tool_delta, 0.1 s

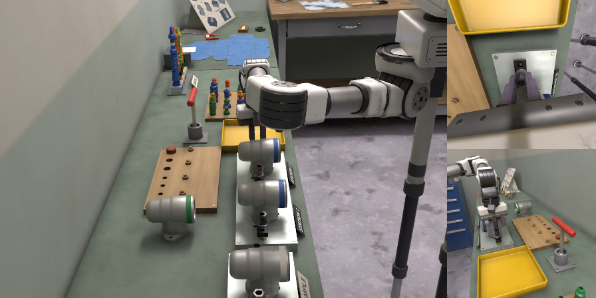R 67 671 1302, 0 100 0, 99 0 13, 18. Base. Camera 746, -2 46 89, 100 5 0

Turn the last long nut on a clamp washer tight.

R500499500501501561482 B500500500
